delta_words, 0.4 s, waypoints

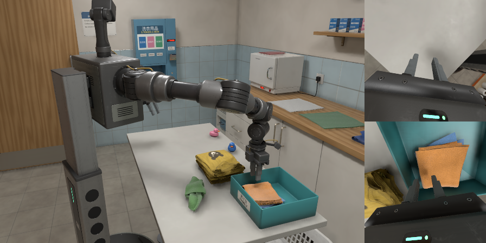R 298 629 1060, 1 100 -1, 30 -1 -95, 32. L -179 554 1718, 39 87 -30, -62 1 -78, 35. Base. Camera 1533, -1 34 94, 100 2 0

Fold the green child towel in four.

R left 16 up 51 near 48 tipaway 0 open 1 L right 0 B500500500
